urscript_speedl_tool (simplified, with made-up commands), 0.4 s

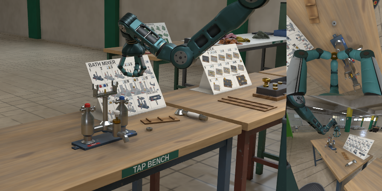R -36 359 1810, 2 100 0, -26 0 -97, 16, tips 0 -17 136, 15 9 136, -13 7 136. Base. Camera 1465, 0 24 97, 100 -1 0

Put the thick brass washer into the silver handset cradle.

speedl(in_tool([-0.125, 0.204, -0.012, 0.02, -0.03, -0.02]), a=5)
rq_move(253)
set_thumb([0.000, 0.000, 0.000])
set_index([0.000, 0.000, 0.000])
set_middle([0.000, 0.000, 0.000])
set_base([0.000, 0.000, 0.000])
